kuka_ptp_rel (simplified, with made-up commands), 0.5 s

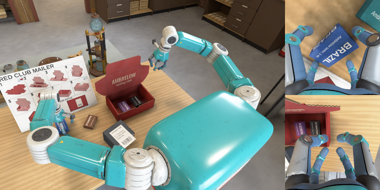R joints 85 47 -51 96 -95 100 23, 510 -148 245, 22 10 -97, -71 -66 -23, 27, tips 0 -20 123, 20 0 123, 0 20 123, -20 0 123. L joints 71 60 -76 66 -88 76 -161, 558 417 18, 0 0 -100, -100 2 0, 94, tips 0 54 123, 54 0 123, 0 -54 123, -54 0 123. Torso joints 396. Base. Camera -119 420 861, 55 -43 -71, -55 -83 8

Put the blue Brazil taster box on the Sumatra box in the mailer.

R: GRIP(27.8)
L: PTP_REL {A1 -0.04, A2 -0.03, A3 -0.03, A4 0.04, A5 -0.03, A6 -0.07, A7 0.06}
L: GRIP(71.1)
L: SET_thumb({thumb_x 0.0, thumb_y -11.1, thumb_z 0.0})
L: SET_index({index_x -11.6, index_y 0.0, index_z 0.0})
L: SET_middle({middle_x 0.0, middle_y 10.8, middle_z 0.0})
L: SET_ring({ring_x 10.1, ring_y 0.0, ring_z 0.0})
